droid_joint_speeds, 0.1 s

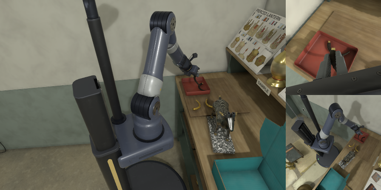R joints -37 38 99 -80 17 -95, 536 274 150, 67 13 -73, 35 -92 15, 14. Torso joints 538. Base. Camera -132 -596 792, 24 77 -59, 93 -37 -10

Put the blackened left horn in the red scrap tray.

[-0.10, 0.59, -0.39, -0.80, -0.17, -0.09, 1.00, 0.000, 0.000, 0.000, 0.00]
